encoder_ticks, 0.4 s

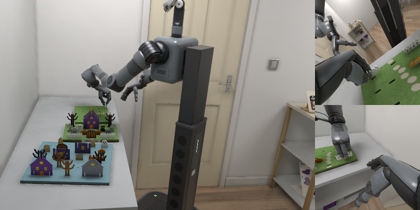R joints 26 72 -59 114 -135 27 -108, 430 -110 77, -10 52 -85, 99 2 -10, 96, tips 17 -13 122, 29 106 123, 6 107 125, -18 107 121. L joints 40 10 -26 64 68 -105 -100, 518 50 61, -5 -5 -100, 72 69 -8, 0, tips 17 -40 123, 24 -54 124, 6 -52 124, -14 -43 56. Torso joints 808. Base. Camera -811 1639 764, 47 -82 -32, -85 -52 9
2343,2863,1377,3348,512,2354,822,96,17,-13,122,29,106,123,6,107,125,-18,107,121,2497,2166,1751,2779,2819,859,908,0,17,-40,123,24,-54,124,6,-52,124,-14,-43,56,808,0,0,2048

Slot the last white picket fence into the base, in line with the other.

2342,2861,1377,3347,510,2354,823,96,17,-13,122,29,106,124,6,107,125,-18,107,121,2513,2179,1704,2762,2840,882,895,0,21,-66,111,23,-39,118,6,-39,116,-14,-43,56,809,0,0,2048
